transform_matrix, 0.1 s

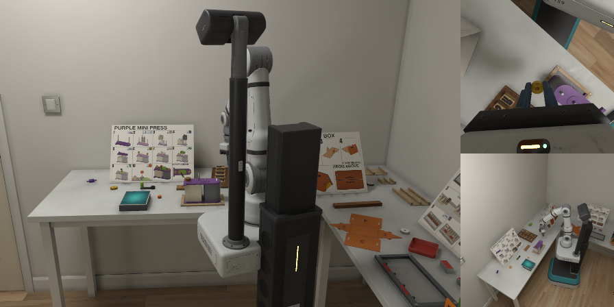R 384 -27 151, -8 -4 -100, -43 90 0, 23. Base. Camera -1053 567 711, 88 -36 -30, -37 -93 1
matrix: -0.900 -0.428 -0.079 0.384 -0.426 0.904 -0.039 -0.027 0.088 -0.001 -0.996 0.151; gripper: 0.023
base: 0.000 0.000 0.000

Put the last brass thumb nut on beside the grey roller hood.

matrix: -0.805 -0.593 -0.022 0.406 -0.592 0.805 -0.015 0.008 0.027 0.001 -1.000 0.151; gripper: 0.000
